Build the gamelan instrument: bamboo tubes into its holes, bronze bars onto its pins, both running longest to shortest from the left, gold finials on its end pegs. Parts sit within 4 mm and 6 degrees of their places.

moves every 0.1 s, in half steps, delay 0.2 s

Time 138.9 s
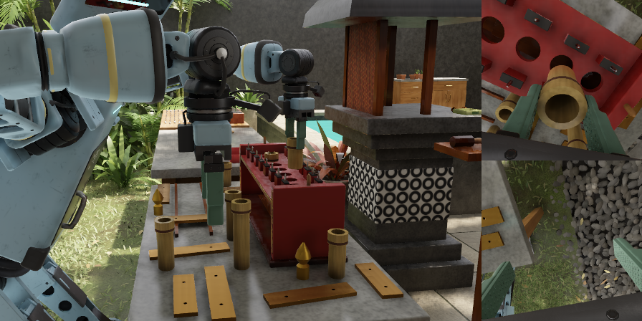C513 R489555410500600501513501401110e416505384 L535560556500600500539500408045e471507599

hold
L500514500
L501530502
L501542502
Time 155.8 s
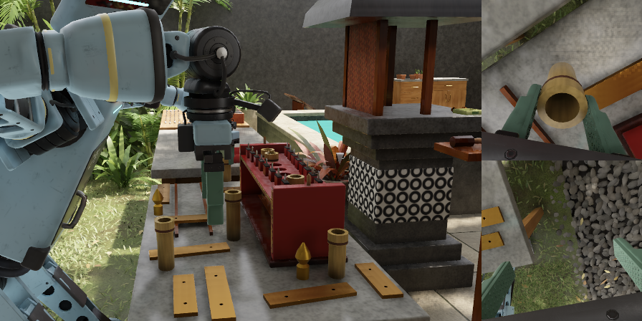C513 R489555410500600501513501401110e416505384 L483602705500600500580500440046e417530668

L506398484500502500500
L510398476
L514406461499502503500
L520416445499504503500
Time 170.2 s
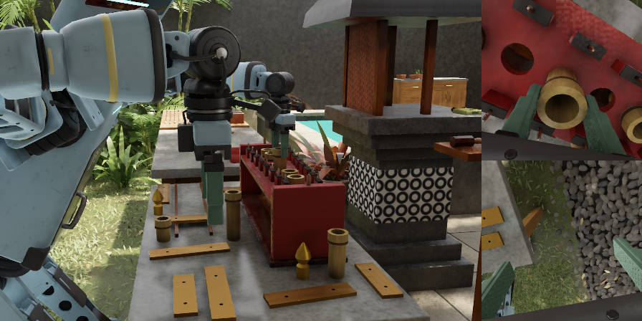C513 R489555410500600501513501401110e416505384 L529578604500600500539500408046e459517636

L500520500
hold
L500502500
hold
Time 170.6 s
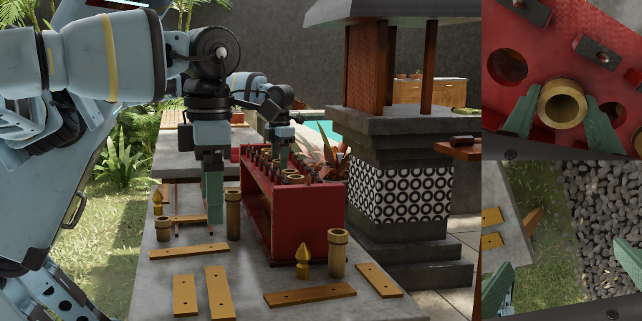C513 R489555410500600501513501401110e416505384 L529586604500600500539500408046e460521636

hold
L500502500500500500510
L500502500500500500507
hold
hold
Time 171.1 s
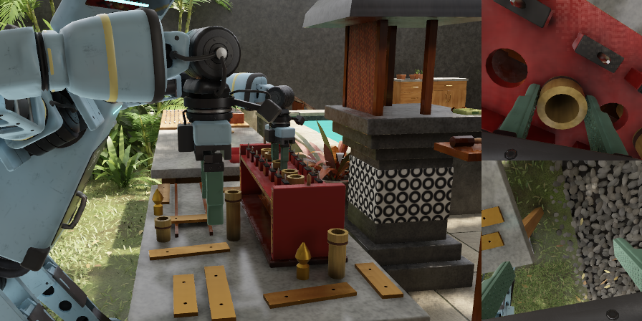C513 R489555410500600501513501401110e416505384 L529586604500600500539500408055e460521636

L500490500
L500476500
L498456497
L492434491500498500500e494462499
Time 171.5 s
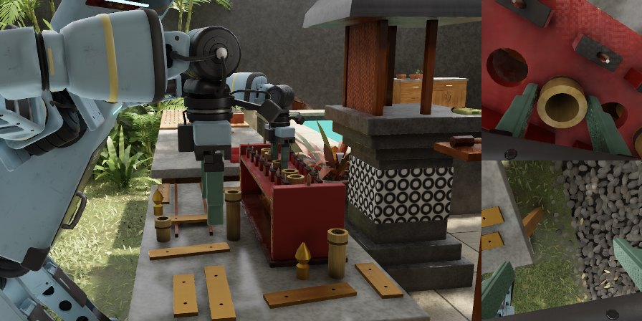C513 R489555410500600501513501401110e416505384 L529585604500600500539500408053e460520636

L481430479500496500500
L465446461500492500500
L450474445499490503517
L439492433500488500500
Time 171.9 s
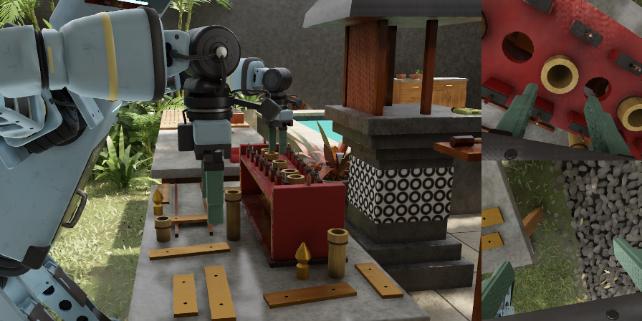C513 R489555410500600501513501401110e416505384 L526572600500600500541500409053e458513636

L433514425500486500500e493492505
L432526423500486500500e501490494
L433532425498486501500
L434534426498486501500
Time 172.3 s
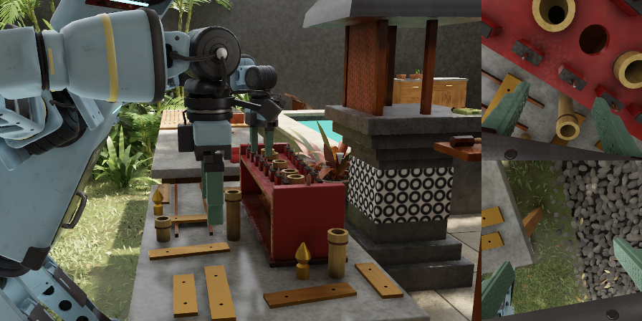C513 R489555410500600501513501401110e416505384 L514571587500600500549500413070e456511638

L438542431499486503500
L444542437500488500500
L456538450500490500500e515506480
L472530471e511504485
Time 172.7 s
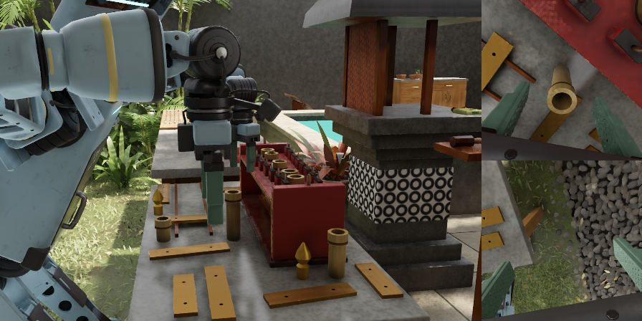C513 R489555410500600501513501401110e416505384 L498580570500600500559500419070e459511635

L488520486498498501500
L497508495
hold
hold
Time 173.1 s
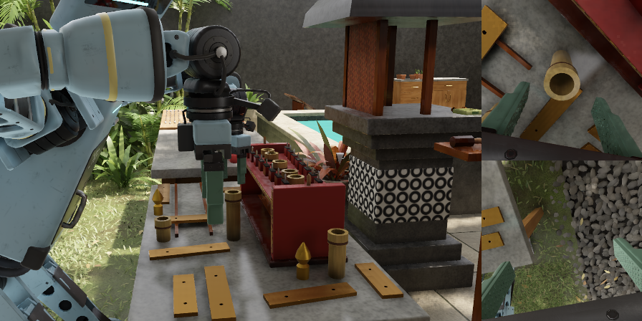C513 R489555410500600501513501401110e416505384 L493585564500600500562500421070e461512632

hold
L501516502
L501532502
L501546502
L501552502
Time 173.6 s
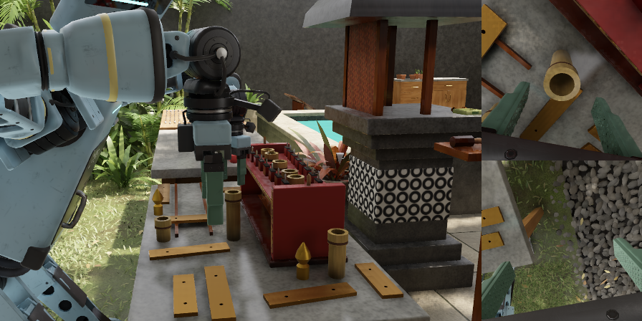C513 R489555410500600501513501401110e416505384 L493587564500600500562500421070e461514632

L500544500
L500528500e506508491
L500514500e504500492
Le500498500
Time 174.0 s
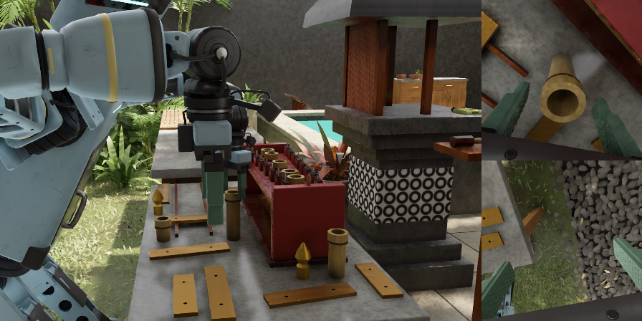C513 R489555410500600501513501401110e416505384 L493597564500600500562500421070e463519631

hold
L500498500500500500460
L500500500500500500460
L500500500500500500460
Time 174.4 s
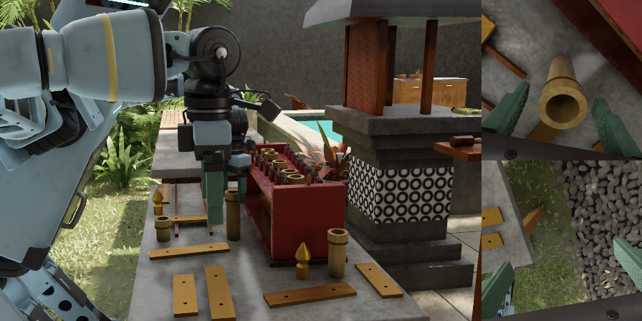C513 R489555410500600501513501401110e416505384 L493598564500600500562500421070e463519631

L500500500500500500460
L500500500500500500490
L500500500500500500490
L500498500500500500490
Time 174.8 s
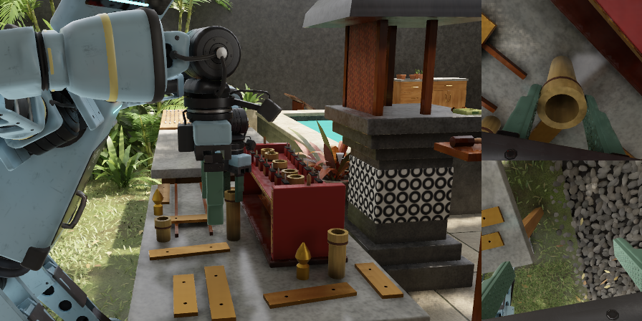C513 R489555410500600501513501401110e416505384 L493598564500600500562500421045e463519631

L500484500
L500466500
L501438502
L502414503
L507400510e481450511
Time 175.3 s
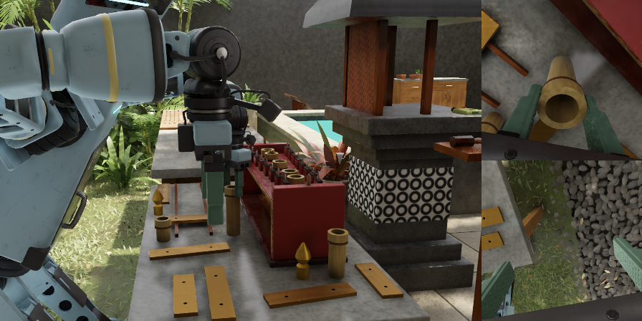C513 R489555410500600501513501401110e416505384 L493593564500600500562500421045e463517631

L510396518e480450509
L515396526e476452511
L521400534
L527406542
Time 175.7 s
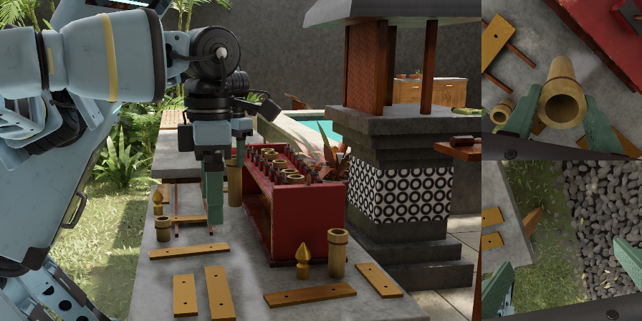C513 R489555410500600501513501401110e416505384 L495571567500600500562500421045e459508633

L530410550
L537420560502500499500e478472510
L542432568
L547450579
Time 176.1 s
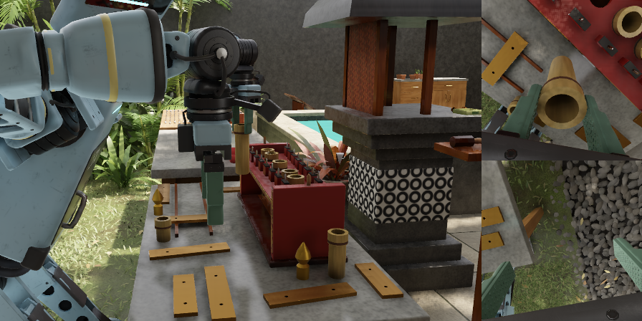C513 R489555410500600501513501401110e416505384 L501551577500600499561500421045e454500637

L552466586
L555484591e496504508
L556496592e501508504
L556504592e506512501
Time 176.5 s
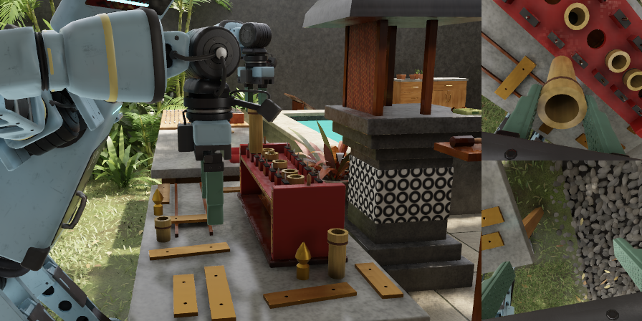C513 R489555410500600501513501401110e416505384 L512541594500600500561500421045e451499639

L554516589
L544534574
L532550553
L519550528
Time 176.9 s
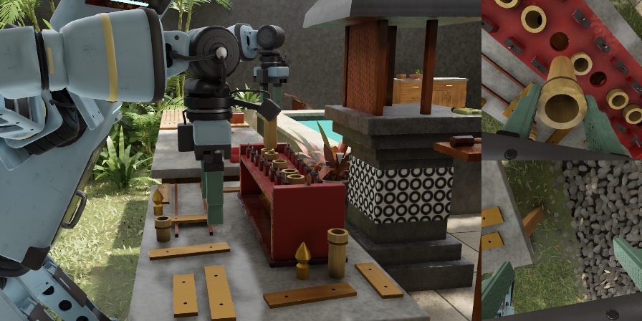C513 R489555410500600501513501401110e416505384 L523542614500600499562500421045e452501639

L507538510
L500520500
hold
hold
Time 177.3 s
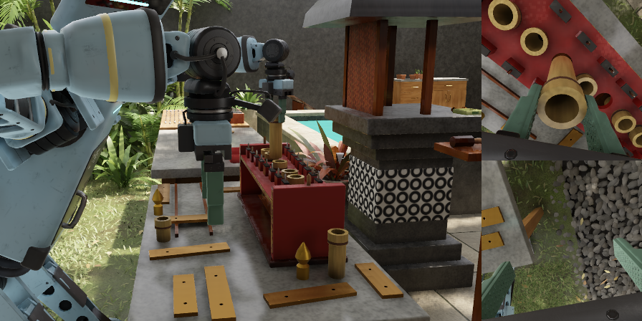C513 R489555410500600501513501401110e416505384 L527552620500600500562500421045e453507640

L502500499
L502502499
L502512499
L500522500
L500526500e499504503
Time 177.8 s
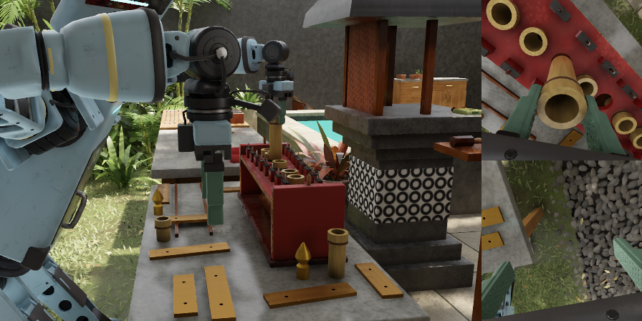C513 R489555410500600501513501401110e416505384 L527553619500600500562500421045e453507640

L500522500
L499522498
L500528500
L500546500
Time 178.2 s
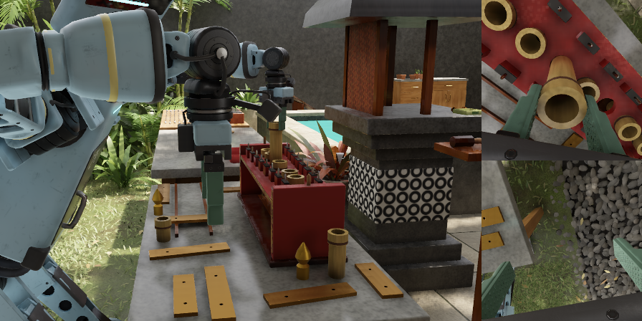C513 R489555410500600501513501401110e416505384 L527558619500600500562500421045e453509641

L500566500
L500582500
L500584500e503532505
L500570500e504526502
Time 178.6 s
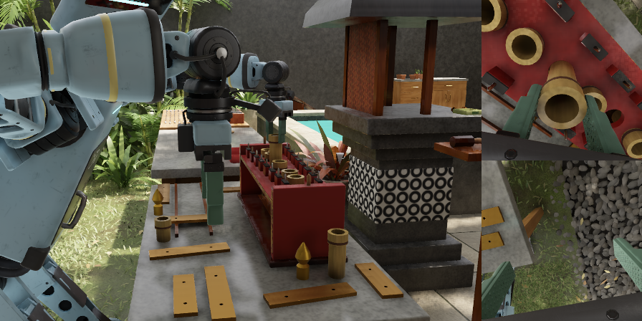C513 R489555410500600501513501401110e416505384 L527570619500600500562500421045e453513642

L500550500e503518501
L500534500
L500520500
L500510500
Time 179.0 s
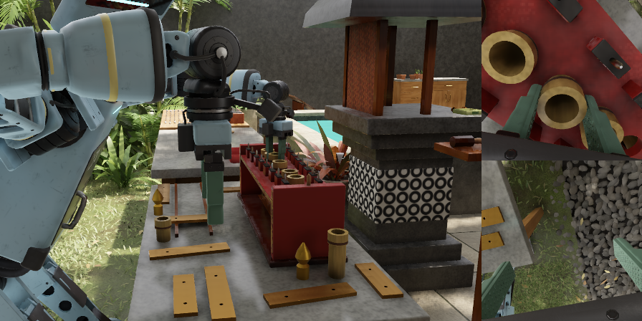C513 R489555410500600501513501401110e416505384 L527584619500600500562500421045e454520643

L500502500
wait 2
L500502500500500500510
L500502500500500500508
hold
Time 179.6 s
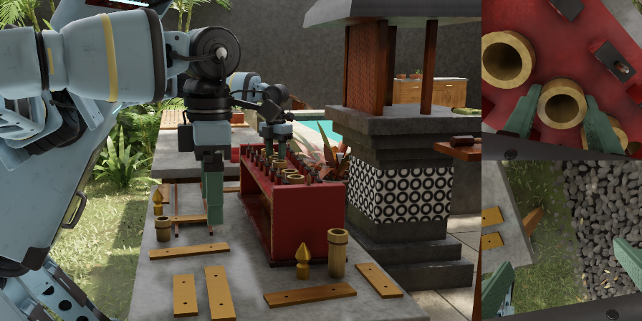C513 R489555410500600501513501401110e416505384 L527586619500600500562500421045e454521643

hold
L500492500
L500478500
L500460500
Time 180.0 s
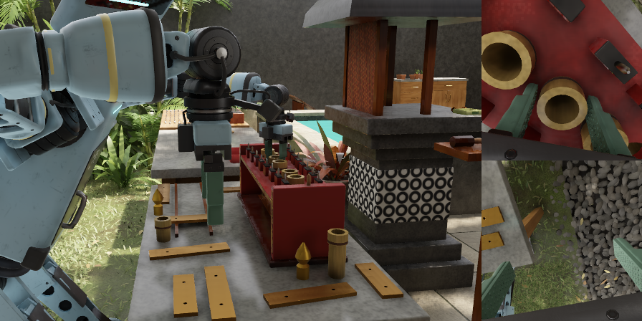C513 R489555410500600501513501401110e416505384 L527586619500600500562500421053e454521643

L500442500
L500440500
L500454500
L500472500
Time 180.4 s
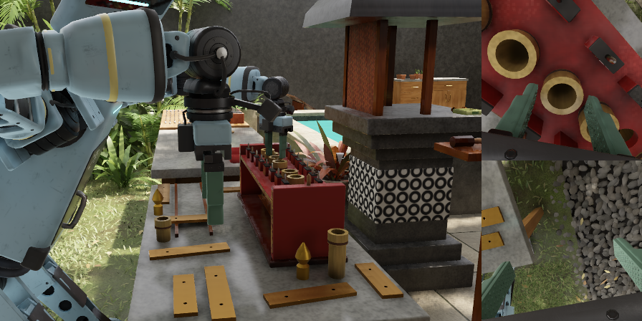C513 R489555410500600501513501401110e416505384 L527578619500600500562500421053e454518643

hold
hold
hold
L500500500 B500501504
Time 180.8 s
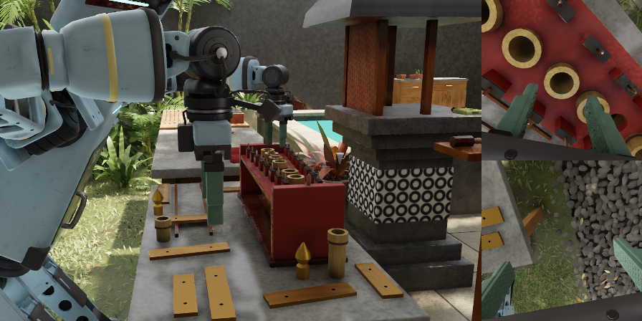C513 R489555410500600501513501401110e416505384 L527571619500600500562500421053e454515643

B501502516
B503503533
B505504548
B505505559
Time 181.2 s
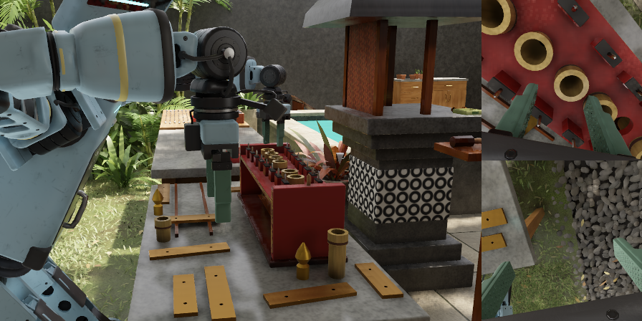C513 R493555414500600501517501401110e419505385 L524571624500600500564500423053e451515644

B506506565
B506507566
B505506561
B504505552
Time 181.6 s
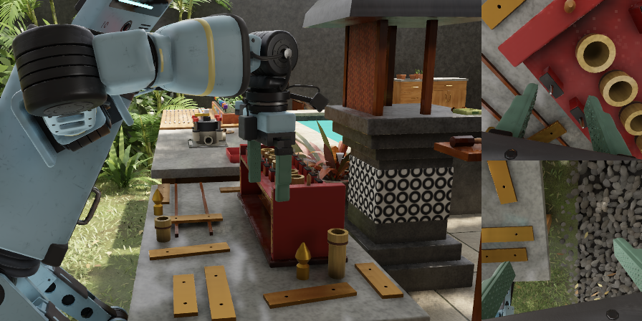C513 R513555438500600501534501406110e444505396 L505571651500600500577500436053e432515657

B503504539
B502502523
hold
hold
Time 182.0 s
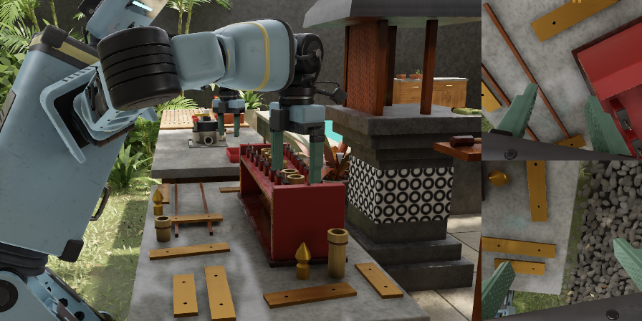C513 R526555460500600501547501412110e465505410 L487571670500600500585500448053e411515665

hold
hold
hold
hold
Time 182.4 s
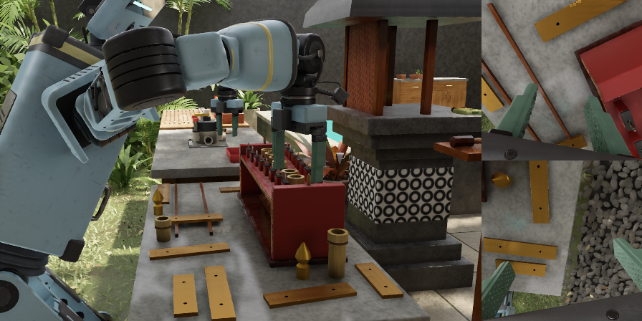C513 R526555461500600501548501412110e467505411 L487571670500600500586500448053e410515666

hold
R503500505
R508500512500502500500
R517510525500506500500
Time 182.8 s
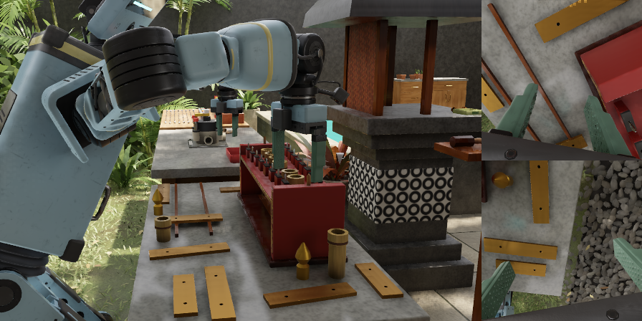C513 R526555461500600501548501412110e467505411 L486571670500600500586500448053e410515666

R525524536500508500500
R527532539500510500500e539496524
R527534542500510500500e528454534
R526534545500508500500e529436546
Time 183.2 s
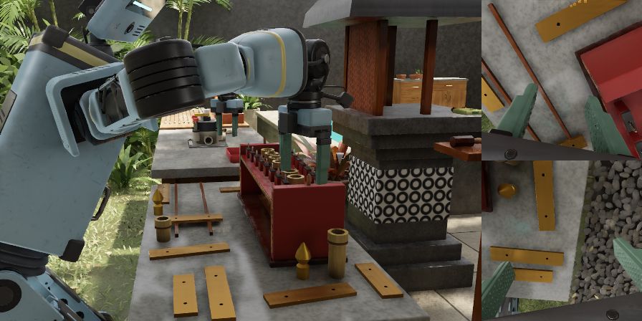C513 R530558467500600501544501410110e473509413 L486571670500600500586500448053e410515666

R530540547500510500460e536442555
R537548557500512500500e549458564
R543556565502514499500e558472574
R545558569502516499500
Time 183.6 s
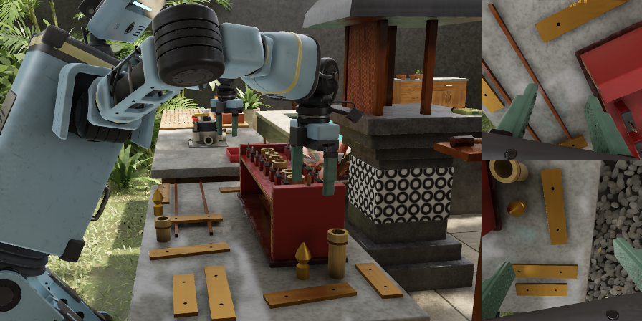C513 R536565475500600500537500407110e481498423 L486571670500600500586500448053e410515666

R545560569500516500500
R546560570500516500500
R544558567502516499500
R539556560502514499500
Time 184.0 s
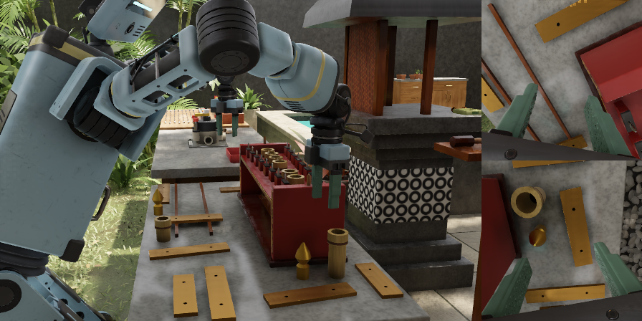C513 R547579491499600499525500403070e494494441 L486571670500600500586500448053e410515666

R531550549502512499500
R522538531502508499500
R513522515
R506510505
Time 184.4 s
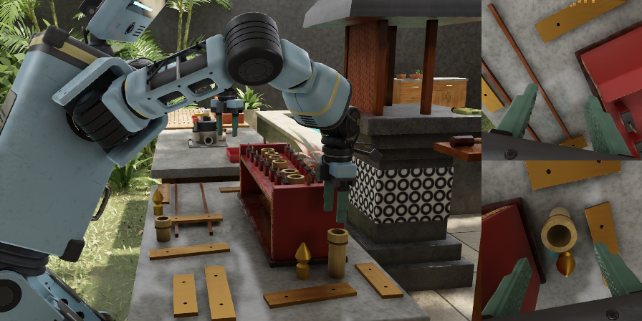C513 R555591503499600500515500401070e505498457 L486571670500600500586500448053e410515666

hold
hold
R504512495
R506528491
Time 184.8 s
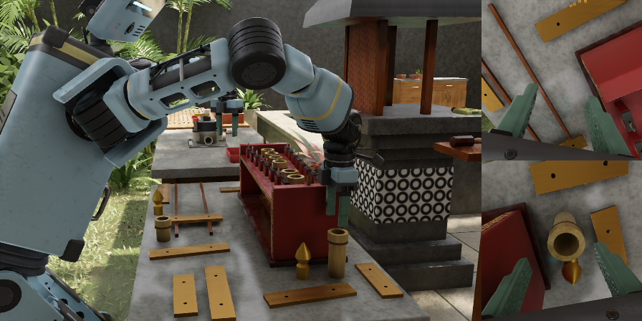C513 R556593504500600500514500401070e506500460 L486571670500600500586500448053e410515666

R506544491
R504548495500502500500
R501542497
R500528500
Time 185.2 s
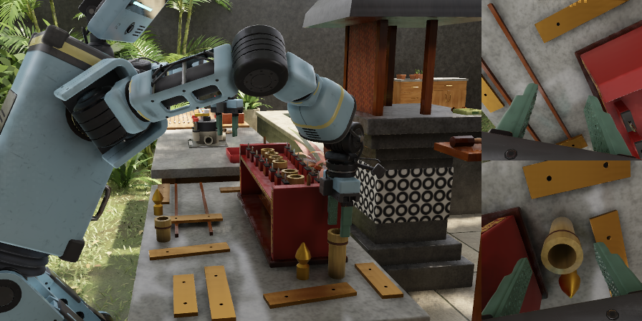C513 R557600503500600500514500401070e508503460 L486571670500600500586500448053e410515666

hold
R500502500
hold
R500500500500500500460
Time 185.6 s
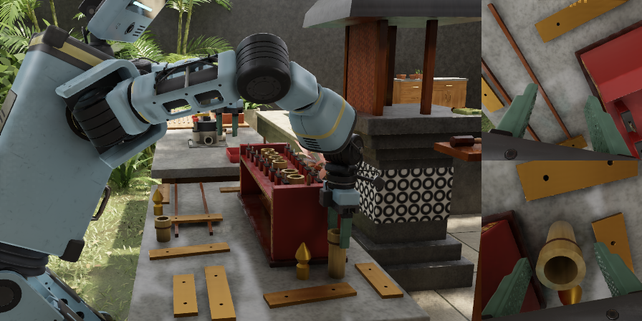C513 R557605502500600500514500401070e509506462 L486571670500600500586500448053e410515666

R500500500500500500460
R500500500500500500460
R500500500500500500460
R500500500500500500490
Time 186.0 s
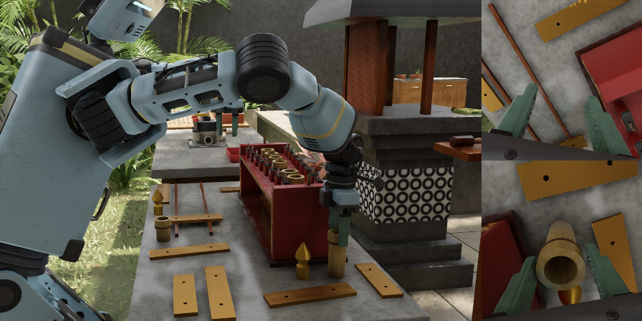C513 R557605502500600500514500401046e509506462 L486571670500600500586500448053e410515666

R500500500500500500490
R500492500500500500490
R500476500
R497452499
R492426498
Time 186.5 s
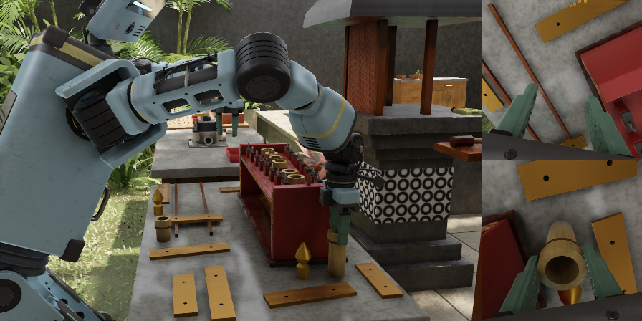C513 R557603502500600500514500401045e509506462 L486571670500600500586500448053e410515666

R476412497
R454410493
R433418491e454442459
R419430488497500499500e450446456
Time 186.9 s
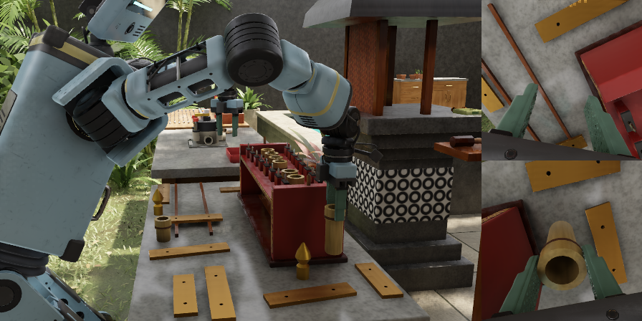C513 R553587502500600501514500401045e505498457 L487571670500600500586500448053e410515666

R412438488
R407444489
R405446486
R405446486
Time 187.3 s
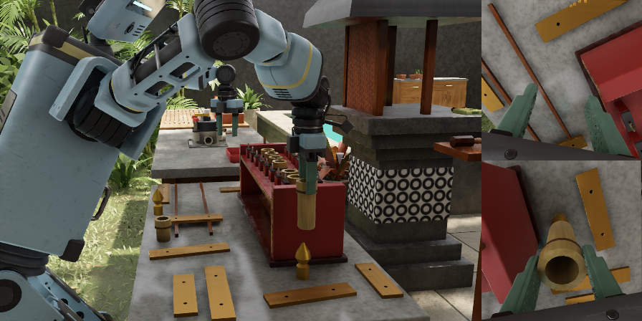C513 R535572500501600500514500401045e494487446 L486571670500600500586500448053e410515666

R408446486
R413450487
R429460488
R451472492
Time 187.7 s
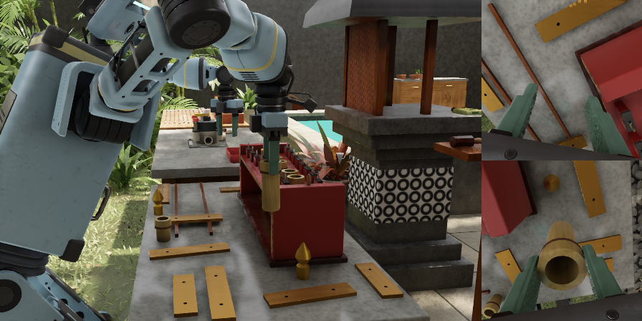C513 R517562498501600500514500401045e482483434 L486571670500600500586500448053e410515666

R472484495498500501500
R489494498
hold
hold
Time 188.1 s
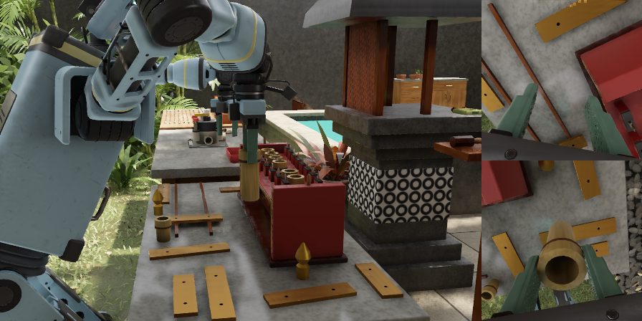C513 R506555497500600500514500401045e475482429 L486571670500600500586500448053e410515666

hold
R501500497
R502502492500502500500
R501504484500504500500
R501504477500504500500
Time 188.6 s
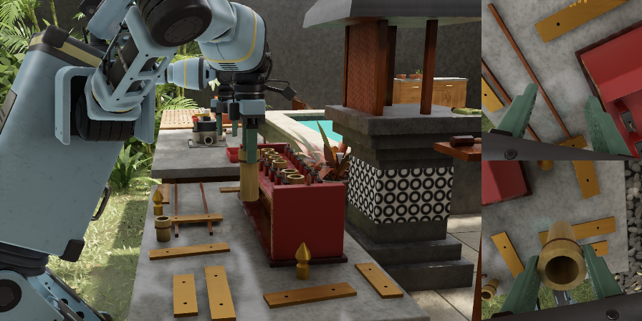C513 R505555496500600500514500401045e474482429 L486571670500600500586500448053e410515666

R501508470500506500500
R501514466500506500500e491542462
R498520462500504500500e493556459
R498526465500504500500e494562460
